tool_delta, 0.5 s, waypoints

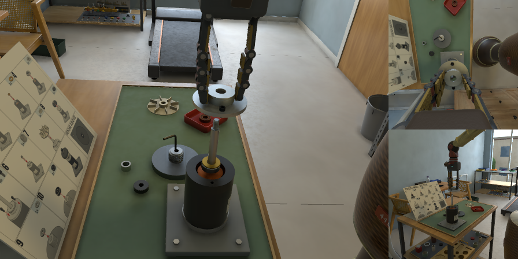R 61 256 490, 0 100 1, 100 0 5, 46. Base. Camera 568, 4 57 82, 100 -6 0

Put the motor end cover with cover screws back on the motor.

R483495499501499500491 B501500500
